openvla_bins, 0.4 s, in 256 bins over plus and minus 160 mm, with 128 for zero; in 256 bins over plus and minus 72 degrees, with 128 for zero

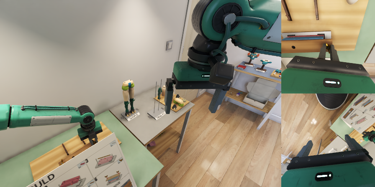R 131 38 343, 0 82 57, -100 1 -2, 110. L -262 271 731, 1 82 57, 85 -31 43, 14. Base. Camera 1473, 0 -82 -57

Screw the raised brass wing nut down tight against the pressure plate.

128 128 128 128 128 128 255 128 127 128 128 112 117 107 128 128 128
